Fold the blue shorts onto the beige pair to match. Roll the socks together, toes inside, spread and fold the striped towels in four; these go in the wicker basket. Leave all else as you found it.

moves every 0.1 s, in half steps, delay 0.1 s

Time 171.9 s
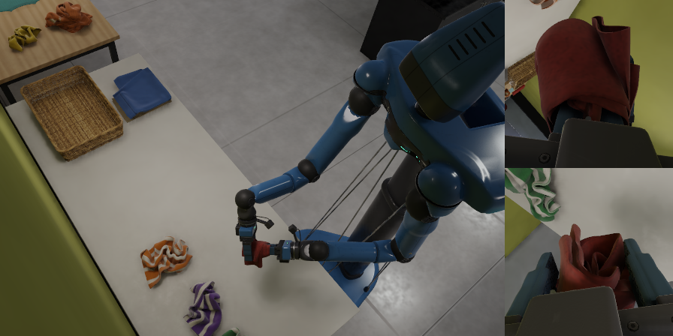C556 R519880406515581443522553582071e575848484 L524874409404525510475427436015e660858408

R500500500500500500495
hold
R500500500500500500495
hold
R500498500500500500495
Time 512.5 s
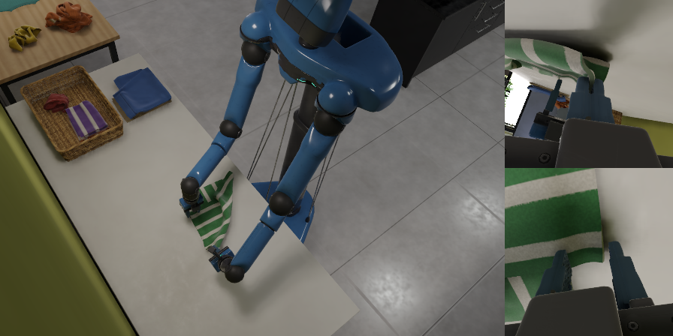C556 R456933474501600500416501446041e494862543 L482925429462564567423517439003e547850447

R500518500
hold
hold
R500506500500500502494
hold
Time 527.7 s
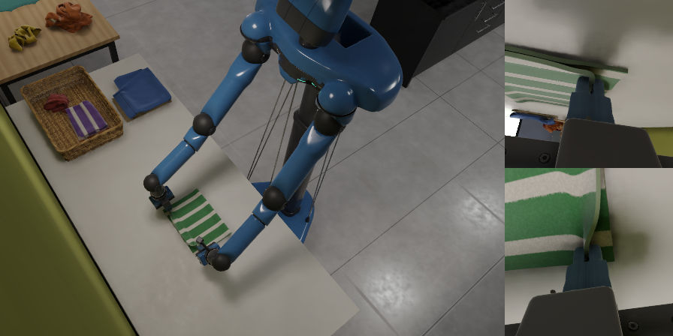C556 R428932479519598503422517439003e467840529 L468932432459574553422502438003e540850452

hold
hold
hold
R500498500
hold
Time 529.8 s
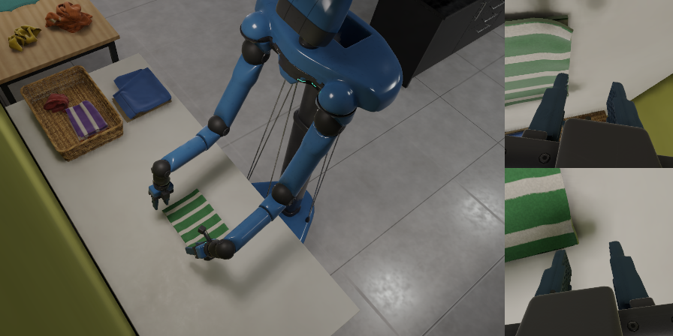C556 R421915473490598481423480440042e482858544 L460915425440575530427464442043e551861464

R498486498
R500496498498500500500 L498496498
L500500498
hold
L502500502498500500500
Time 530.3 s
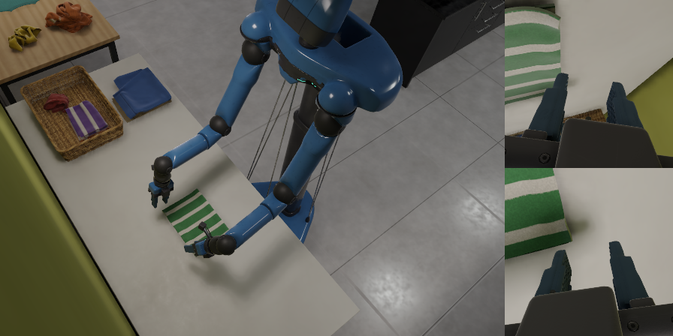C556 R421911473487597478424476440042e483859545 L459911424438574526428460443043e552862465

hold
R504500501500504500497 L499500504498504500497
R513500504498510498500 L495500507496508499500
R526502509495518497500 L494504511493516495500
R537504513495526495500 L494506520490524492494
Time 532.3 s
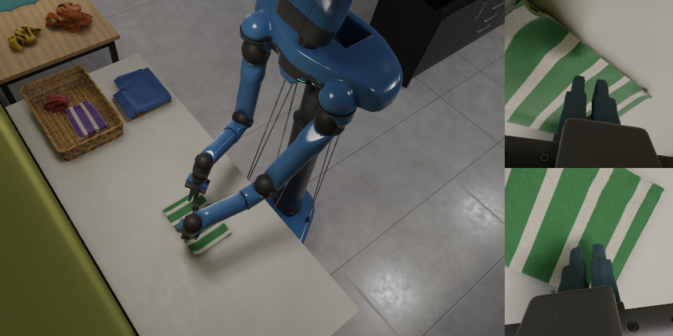C556 R456917482477594474406486530010e508871567 L452918443484595525409476532011e531851467

R535522491491532494500 L492522522486528492500
R535524489491530496512 L492524522486528491531
R534526487493530495500 L490524524486530492500
R536526487493532493513 L492524524486530492516
R534524487493532493500 L492524522486528491500
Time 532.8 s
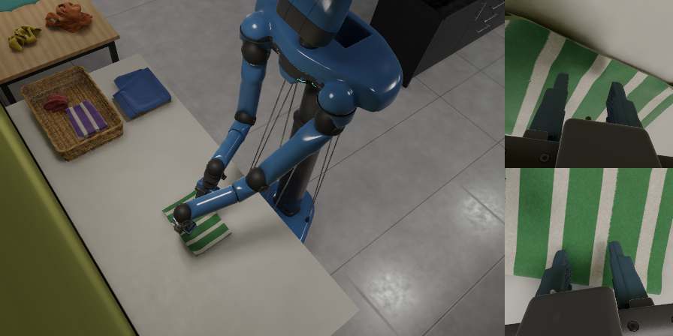C556 R466923479474593474419493558041e511871569 L450925449497599515420489559042e523846470

R531522490493526495506 L491520518488524492506
R523516491493520497500 L493516516491518496500
R515510495498514498500 L496510511493512497500
hold
R502500500
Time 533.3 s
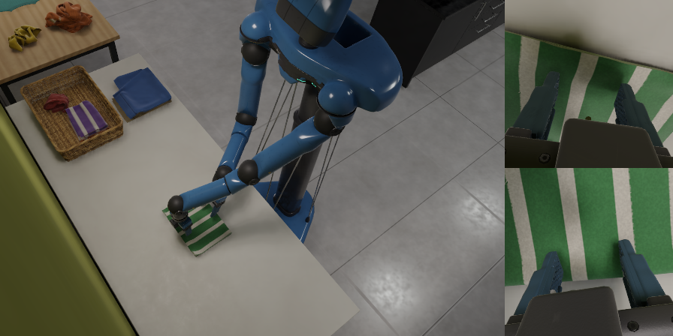C556 R473929477471593475434500575061e512871568 L448930454506600505434500575060e515839474

hold
hold
R502504500500502498500 L500504500500502502500
R502510498 L498508502498504502500
R501514496500504500500 L498514502496506503500
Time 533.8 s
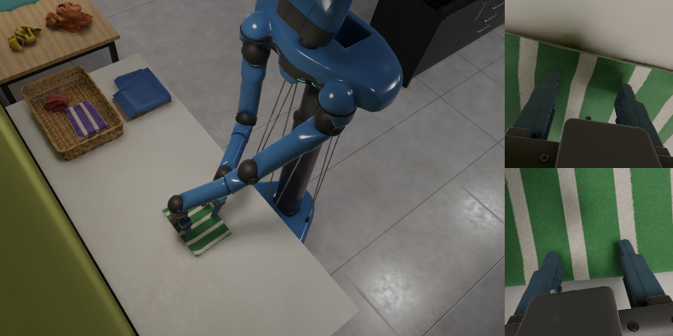C556 R474929476472593476435500576061e512871568 L448930454505600504435500576060e515839474

R504518497500508500500 L496518503497506505500
R504520499 L498520502497504505500
R502518498 L498520502497504505500
R500516498 L498516502497502505500
R500512500 L500512502496500503500
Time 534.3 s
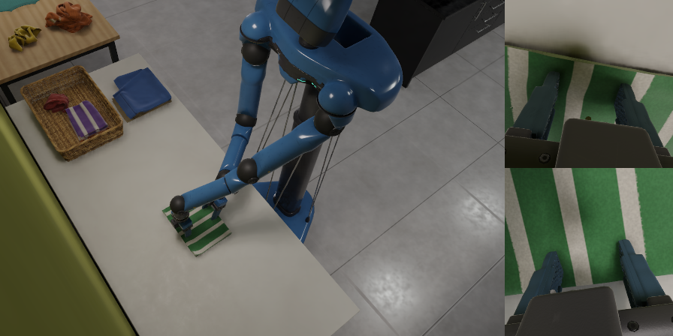C556 R474934476471593477438500578060e511871566 L448935455502600501438500579060e514839474

R500508502500502500500
hold
R498508500500500500500 L502510500
R500508502500500500490 L502510502502500500492
hold
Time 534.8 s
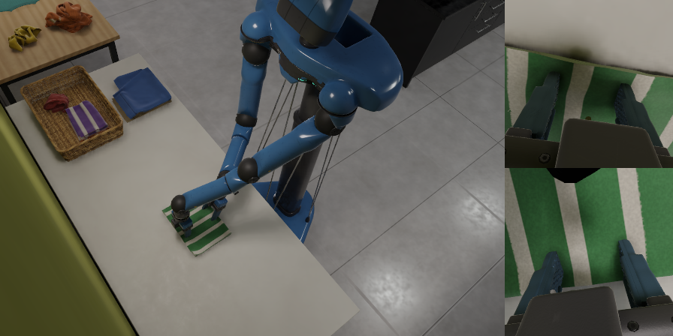C556 R474935476470593476438500579060e511871566 L447936455500600500438500579060e514839475

R498508500502500498490
hold
hold
hold
R500508502500500500494 L504510499500500500492
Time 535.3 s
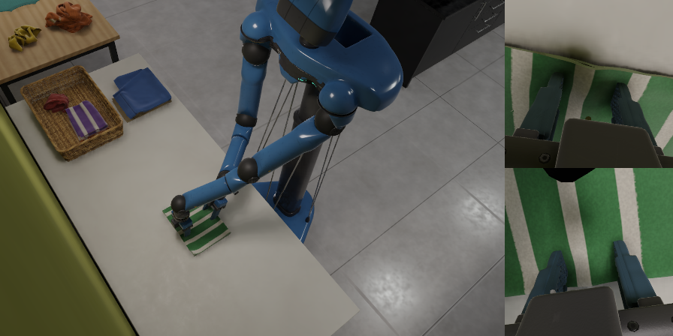C556 R474935476471593477438500579051e511871566 L447936455500600500438500579052e514839475

hold
hold
hold
hold
hold
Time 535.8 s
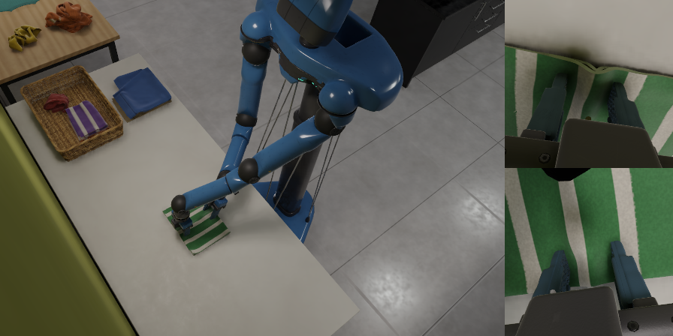C556 R474935476470592476438500579045e511871566 L447936455499600500438500579045e515840475

R498508500502498500491 L504510501502500498492
hold
hold
hold
hold
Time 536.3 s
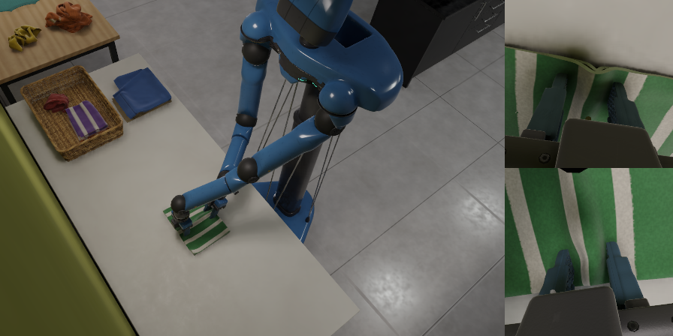C556 R474935476470592476438500578037e511871566 L447936455500600500438500579041e514839475

hold
R498508502500500498493 L504510499500498498492
hold
R498508502502500500500 L504510501500500500500
R498508500502500500504
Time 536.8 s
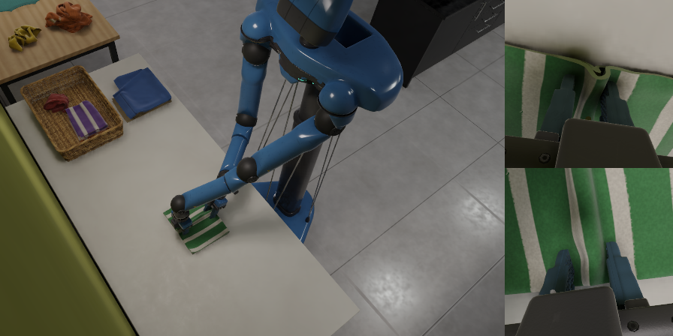C556 R474935476471593476438501578036e511871566 L447936455500600500438500578030e513838475

hold
hold
R498508502500500500492 L504510501502500498492
hold
hold
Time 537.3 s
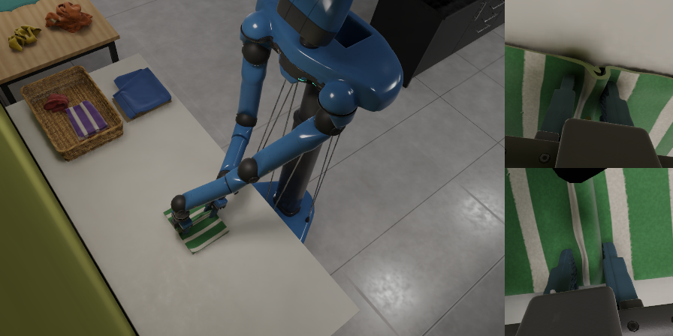C556 R474935476471592476438501578030e511871566 L447936455500600500438500579030e514839475

hold
hold
hold
R500508502502502500491 L504510499500500500490
L504510499500500500490
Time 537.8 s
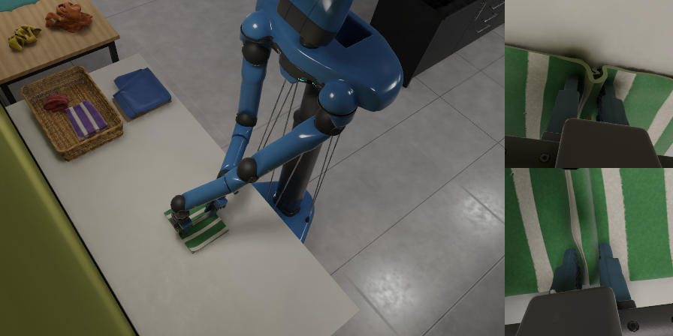C556 R474935476470592476438501578023e511871566 L447936455500600500438500579023e514838475

R500510502502500498493 L506510501500500498492
hold
L504510499
hold
R498510502502500500495 L504510499502498500494
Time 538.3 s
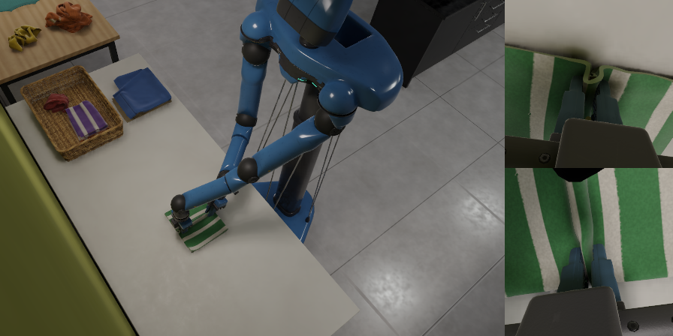C556 R474935476470592476438501579011e511871566 L447936455500600499438501579011e514839475

L504510499502498500494
R500510502502500500495 L504510499500500500495
R500510502502500500495 L504510499500500500495
R500510502502498498495 L504510499500500498495
hold
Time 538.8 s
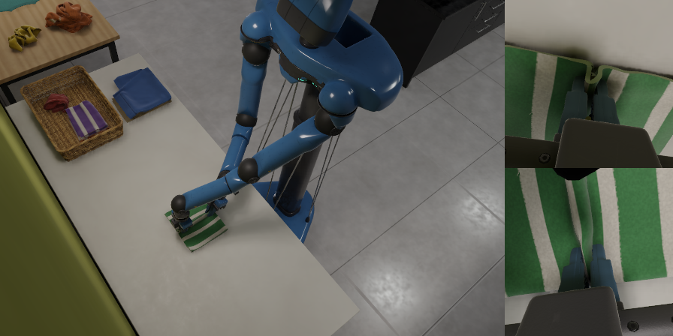C556 R474935475470592476438500579010e511871566 L447936455499600500438500579010e515840475

hold
hold
R497494507502494500500 L506494497504492497500
R494476509502486500500 L509476494505484495500
R490456510504478499500 L512456489506478497500
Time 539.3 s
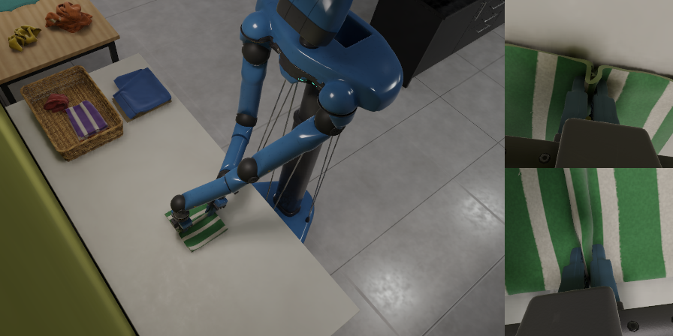C556 R474934476471592475436500577009e512871567 L447935455501600501437500577009e515840475

R488440513504472501500 L514440489506472499500
R487438515503468506500 L516436489507468503500
R484442511504468509500 L516440489507466505500
R481446508506468511500 L514446489508468509500
R479450506507470513500 L510450490508470511500
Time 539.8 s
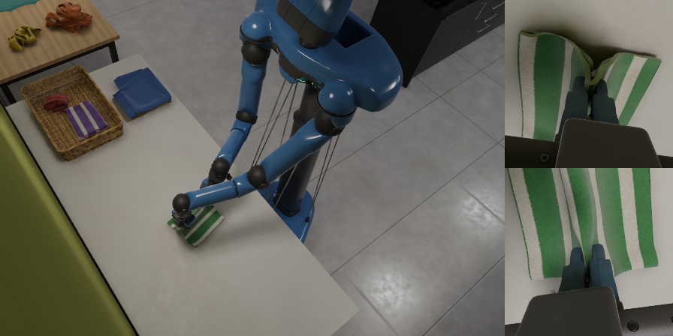C556 R470919479475592471419496558009e512872571 L451920452499600506419495558009e526850475

R478452504507470515500 L510452490509470513500
R478452504507470515500 L511452492509470515500
R478452502505472515500 L511452494509470515500
R478452502505472517500 L509452492507470515500
R475454499503472518500 L507454493507472515500
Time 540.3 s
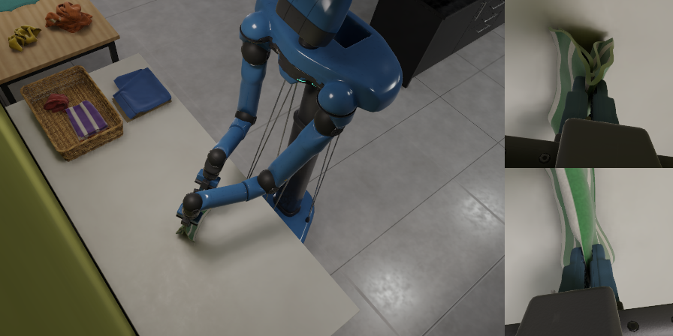C556 R464905480471590469407482533009e511872570 L454907449484598512407481533009e536857475

R473456497503472516500 L505456493505472515500
R473456495501472518500 L505456493501472516500
R472456493500472518500 L503458495500472518500
R472458491498472519500 L502460498500472518500
R469458490496472519500 L502460498498474519500
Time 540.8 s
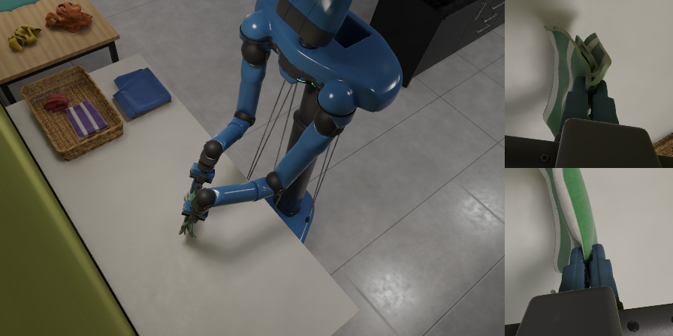C556 R457893479466586462406466507009e510871569 L455894447466594508406465507009e544862476

R469460490496474519500 L501458496498474519500
R471460487496474521500 L499460496498474519500
R471458487496472521500 L499460496496474519500
R469458488496472519500 L501460496496472519500
R471458487496474519500 L503460495496472519500
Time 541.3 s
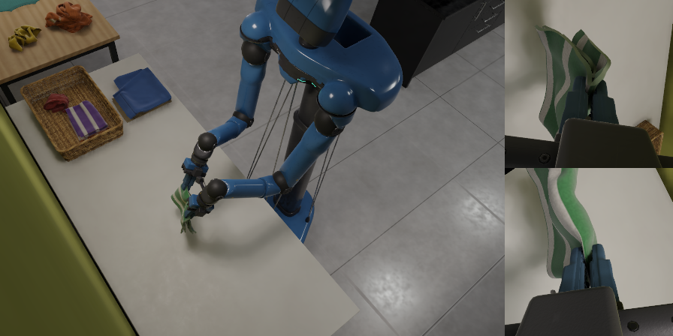C556 R449881476462577449415449485009e508871568 L455883446449586495415449485009e551866480

R471460489496474519500 L501460496496472521500
R471460489496472519500 L501460496496474521500
R473458487496472519500 L503458495496474519500
R473458487496474519500 L503458495496472519500
R473460489496474519500 L503460495496474519500
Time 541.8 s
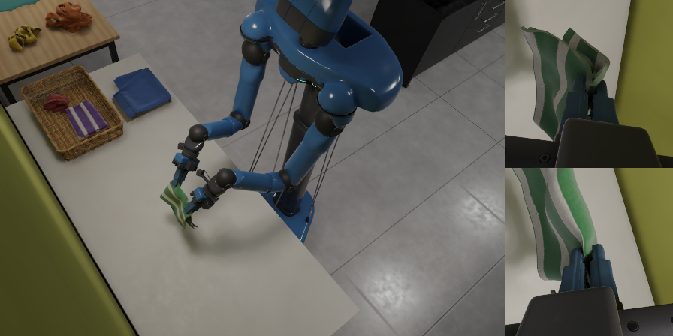C556 R441870473464569437432434467009e503870565 L456871445438575477432434467008e556868484

R478468492495478517500 L503468495497480515500
R485476495496486511500 L502476498498484511500
R491486498499492506500 L502486500499490506500
hold
hold
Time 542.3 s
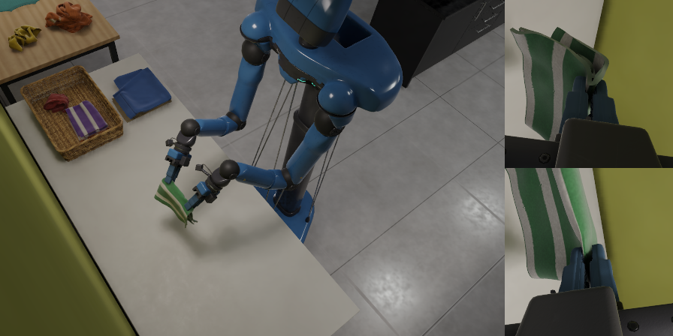C556 R435862471468562429447426459009e499869562 L457864444435567464447426459008e558869487

hold
hold
hold
hold
hold
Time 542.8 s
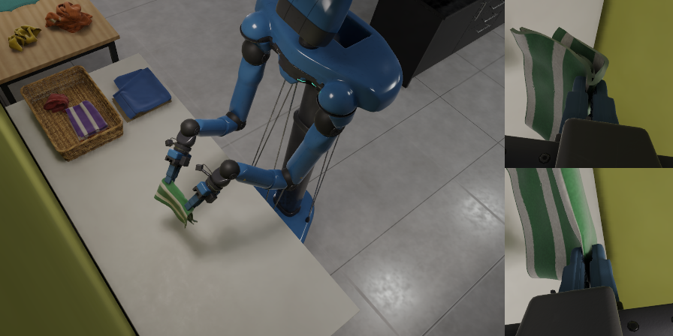C556 R435862471468562429448426459009e499869562 L457864444435567464447426459008e558869487

hold
hold
hold
hold
hold
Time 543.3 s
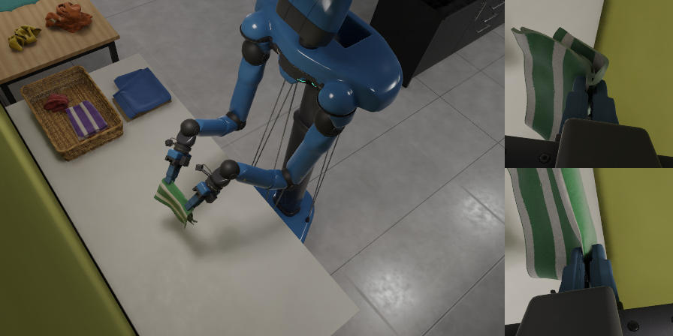C556 R435862471468562429448426459009e499869562 L457864444435567464447426459008e558869487

B500497500
B500492500
B500487500
R497500505 B500483500
B500478500
